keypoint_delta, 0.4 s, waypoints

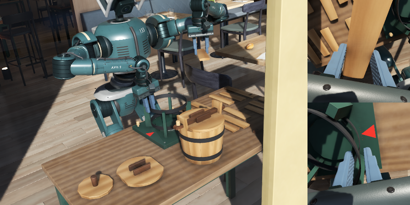R -82 617 1322, 8 100 6, -81 10 -58, 18. L 170 436 1491, 0 100 0, -100 0 -1, 40. Base. Camera 756, -4 41 91, 99 11 0

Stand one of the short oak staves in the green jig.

R507435498519492527503503511 L502522521518495474440498466 B500500500
